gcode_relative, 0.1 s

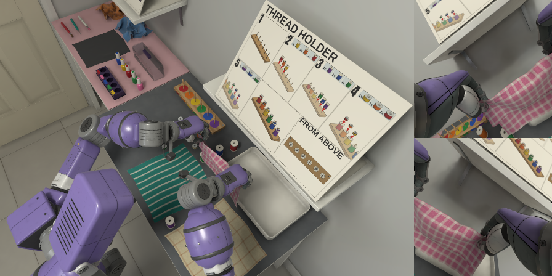R 655 -100 199, 34 -1 -94, 94 -5 34, 1, tips 16 41 123, 21 57 124, 4 58 124, -13 54 121. L 664 99 200, 34 -2 -94, -94 4 -34, 0, tips 15 -42 122, 21 -56 125, 5 -59 124, -12 -55 122. Base. Camera 315 -385 1081, 34 45 -83, 79 -61 0

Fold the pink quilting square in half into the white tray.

T1 G91 G1 X0.0 Y0.0 Z0.0 A0.0 B0.0 C0.0 S0.0
M100 (base) 1.6 -5.6 0.0
